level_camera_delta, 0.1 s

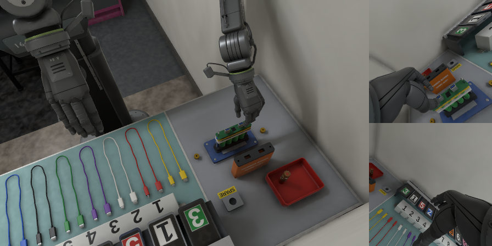R -200 395 281, 0 100 0, 39 0 -92, 81, tips 13 -10 103, 18 89 104, 3 90 105, -11 90 102, -24 88 86. L 121 634 394, -3 100 -6, -43 4 90, 10, tips 13 -23 104, 12 -56 106, 6 -37 62, -8 -34 55, -18 -33 50. Base. Camera 774, -5 85 52, 100 6 0

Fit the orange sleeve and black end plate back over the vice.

R500500500500500500500 L500500500500500500502t500502500i500497500m500500500r500500500l500500500 B500500500
